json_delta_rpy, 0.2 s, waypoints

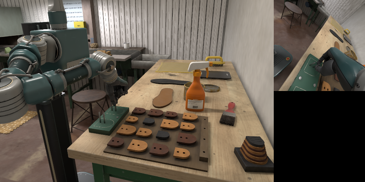R 332 -22 965, 1 0 -100, -13 99 0, 0, tips 16 38 124, 16 57 126, 6 44 73, -10 40 65, -21 39 58. Camera 781 -703 1314, -42 84 -35, 90 44 -3

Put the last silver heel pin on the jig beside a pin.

{"arm": {"position": {"x": 0.5, "y": -2.5, "z": -6.2}, "rotation": {"roll": 0.0, "pitch": -0.1, "yaw": 0.0}, "grip": 0.01, "thumb": {"thumb_x": 0.4, "thumb_y": 1.2, "thumb_z": -0.8}, "index": {"index_x": 0.0, "index_y": -1.9, "index_z": 0.0}, "middle": {"middle_x": 0.0, "middle_y": 0.0, "middle_z": -0.1}, "ring": {"ring_x": -0.1, "ring_y": 0.1, "ring_z": 0.6}, "little": {"little_x": -0.6, "little_y": 0.0, "little_z": 0.7}}}
